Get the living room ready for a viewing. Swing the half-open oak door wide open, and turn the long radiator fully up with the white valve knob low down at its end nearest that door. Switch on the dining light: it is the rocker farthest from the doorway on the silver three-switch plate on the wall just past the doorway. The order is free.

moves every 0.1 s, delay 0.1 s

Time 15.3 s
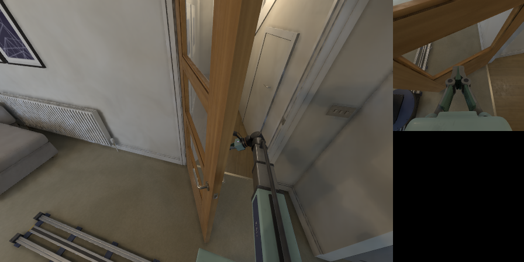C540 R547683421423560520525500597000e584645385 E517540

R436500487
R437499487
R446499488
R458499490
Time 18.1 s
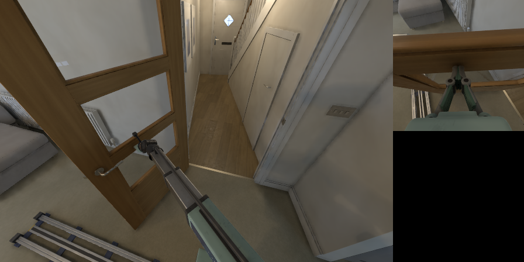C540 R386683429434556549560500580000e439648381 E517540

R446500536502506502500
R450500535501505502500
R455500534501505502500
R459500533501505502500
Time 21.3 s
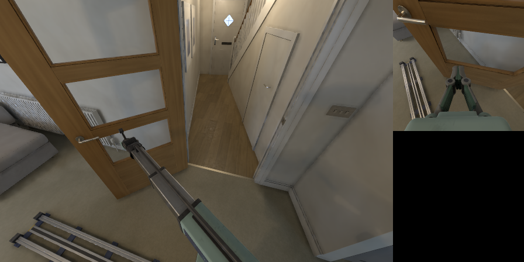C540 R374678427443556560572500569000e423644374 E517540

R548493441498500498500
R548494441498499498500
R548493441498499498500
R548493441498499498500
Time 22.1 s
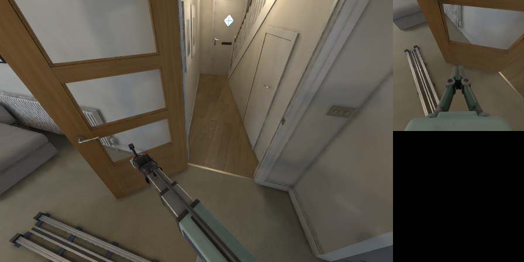C540 R407673385445561557572500570000e456636335 E517540

R547493441498499498500
R547494443
R544494446498500498500
R536495456
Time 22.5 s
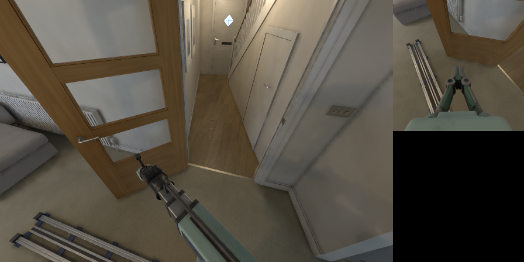C540 R424671365446563555571500570000e472633316 E517540

R526496468
R514499482499499499500
R506500492
hold
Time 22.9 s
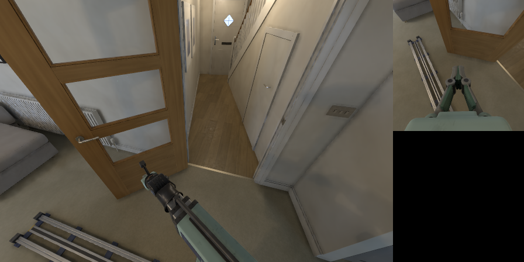C540 R430670356446564554571500571000e479632308 E517540

hold
hold
B500502500
B500508500
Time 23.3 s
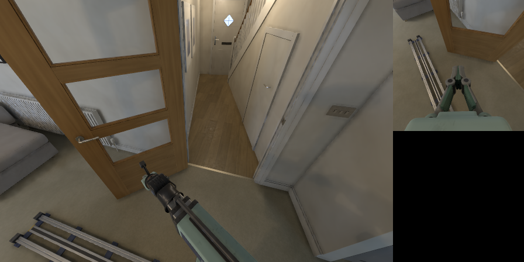C540 R430670356446564554571500571000e478632308 E517540

B500514500
B499520500
B499526500
B500532500
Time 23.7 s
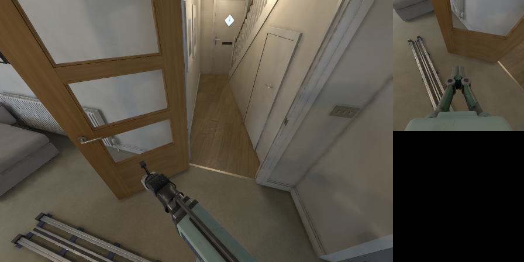C540 R430670356446564554571500571000e478632308 E517540

B500537500
B500541500
B499546500
B499550500
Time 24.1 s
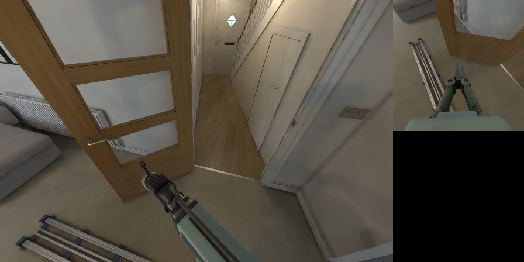C540 R430670356446564554571500571000e478632308 E517540

B500554500
R500500501 B499558500
B499562500
B500565500
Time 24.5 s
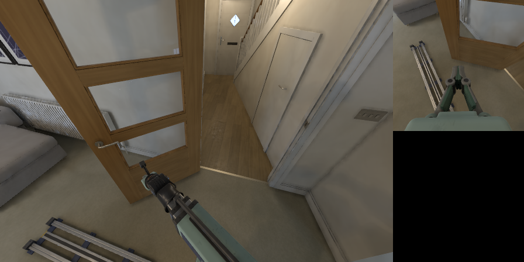C540 R430670357446564554571500571000e479632308 E517540

B499567500
B499569500
B499570501
B499572501
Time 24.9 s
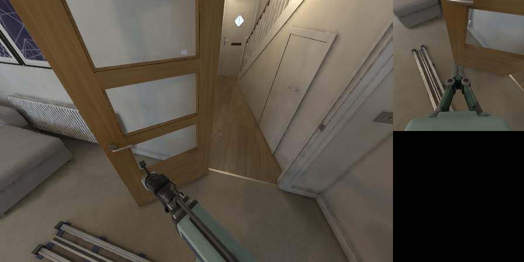C540 R430670356446564554571500571000e479632308 E517540

B500573500
B499573500
B499572500
B500571500
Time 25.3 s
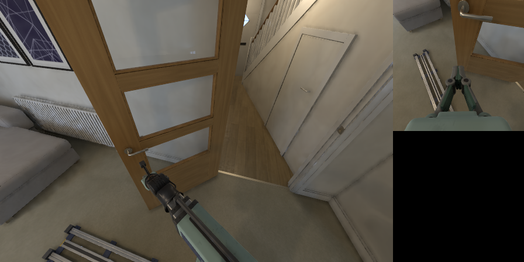C540 R430670357446564554571500571000e479632308 E517540

B499570500
B499569500
B500567500
B499564500
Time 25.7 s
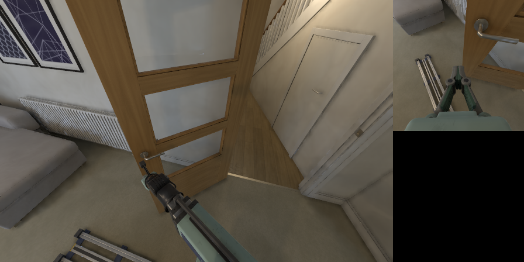C540 R430670356446565554571500571000e479631308 E517540

B499561500
B500557500
B500554500
B499550500
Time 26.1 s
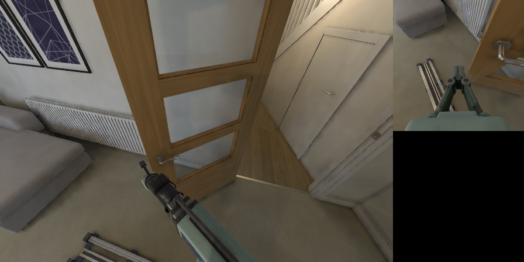C540 R430670356446565554571500571000e479632308 E517540

B499545500
B500540500
B500535500
B500530500
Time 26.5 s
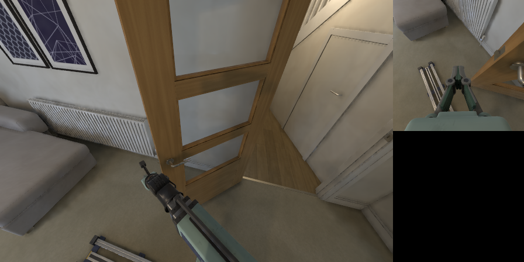C540 R430670356446565554571500571000e479632308 E517540

B500525500
B499519500
B499513500
B500508500
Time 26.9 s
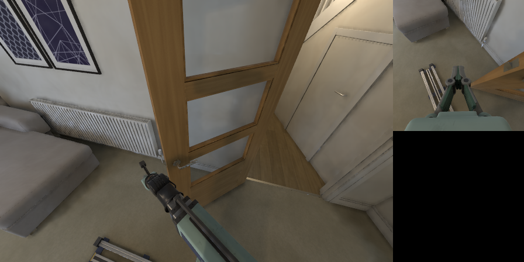C540 R431670356446564554571500571000e479632308 E517540

hold
B500504500
B500509500
B500516500
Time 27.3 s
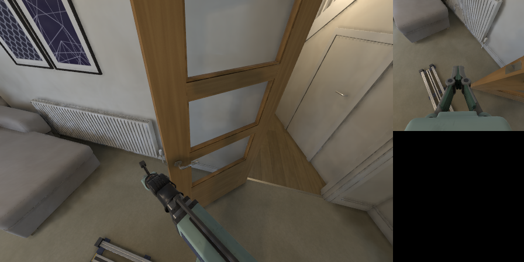C540 R430670356446564554571500571000e478632308 E517540

B500522501
B500527501
B500532500
B499537500
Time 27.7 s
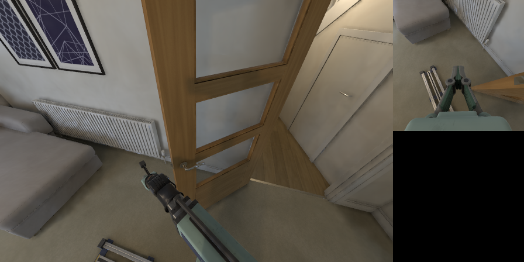C540 R430670356446564554571500571000e478632308 E517540

B499542500
B500547500
B500551500
B500555500
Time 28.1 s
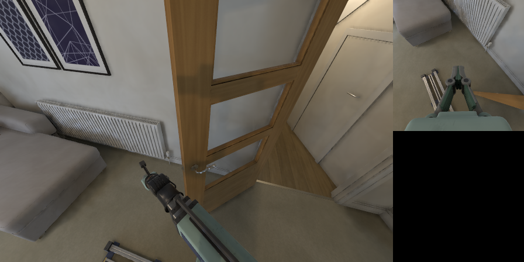C540 R430670356446564554571500571000e479632308 E517540

B499558501
B499561501
B500564500
B500567500
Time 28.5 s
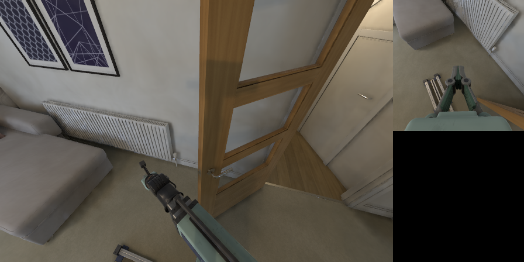C540 R430670356446564554571500571000e478632308 E517540

B499569500
B499571501
B500572501
B500572500
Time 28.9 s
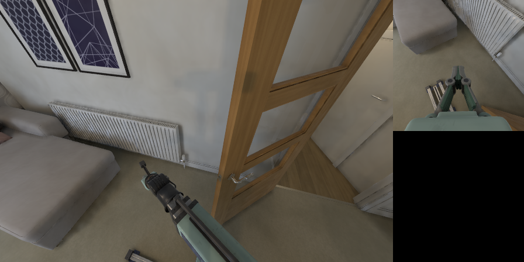C540 R430670356446564554571500571000e479632308 E517540

B500573500
B499573500
B499572501
B500571501
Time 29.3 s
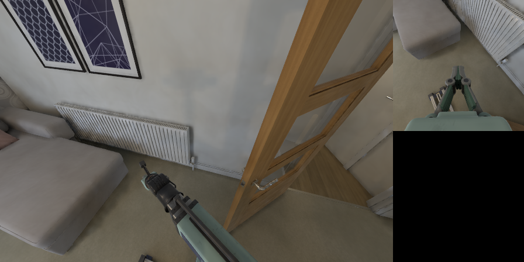C540 R431670356446564554571500571000e479632308 E517540

B500570500
B500568500
B500565500
B500562501
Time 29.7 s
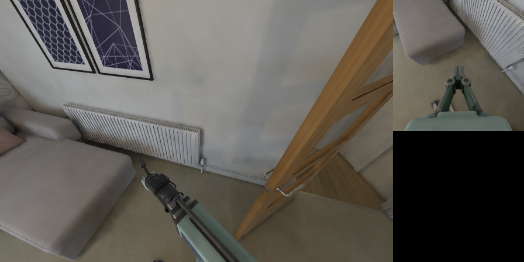C540 R430670356446565554571500571000e479632308 E517540

B499560501
B499557500
B501552500
B501548500
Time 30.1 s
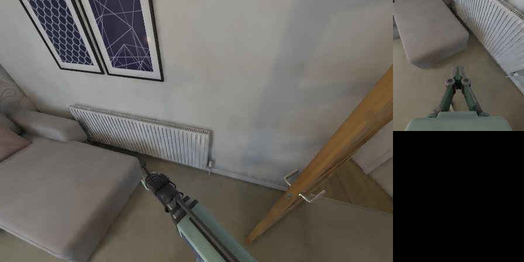C540 R430670356446565554571500571000e481632307 E517540

B499544500
B499539500
B500534500
B500529500
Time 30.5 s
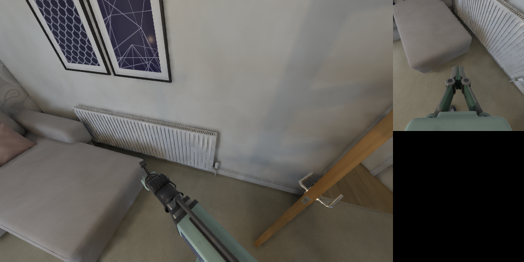C540 R430670356446565554571500571000e479632308 E517540

B500523501
B500518501
B500512500
B500507500
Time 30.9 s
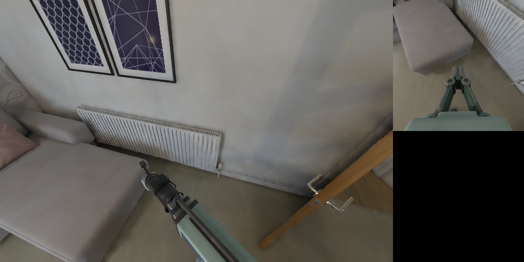C540 R431670356446565554571500571000e479632308 E517540

hold
hold
hold
hold
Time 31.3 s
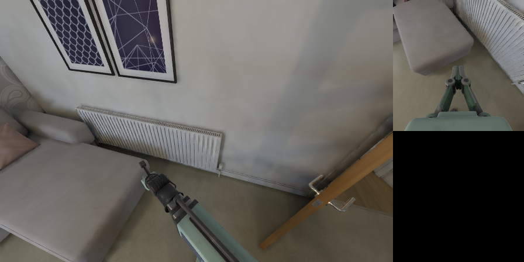C540 R430670356446564554571500571000e479632308 E517540

hold
R500501500
R500504500e500504500
R500508500e500508500
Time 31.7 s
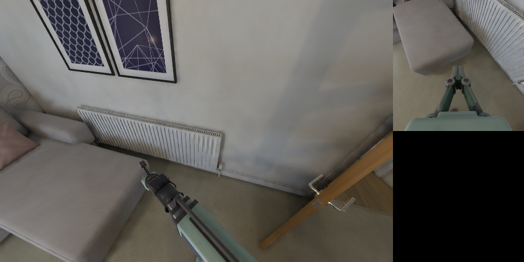C540 R430670356446564554571500571000e479632308 E517540

R500514500e500514500
R500519500e500519500
R500524500e500524500
R500528500e500528500
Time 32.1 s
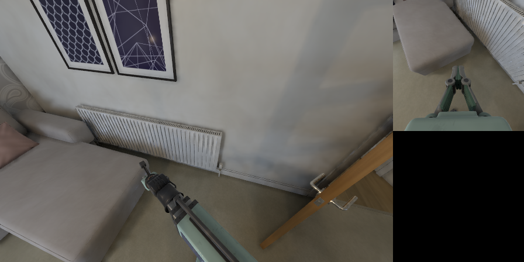C540 R430670356446564554571500571000e479631308 E517540

R500532500e500531500
R500531500e500530500
R500528500e500527500
R500522500e500522500
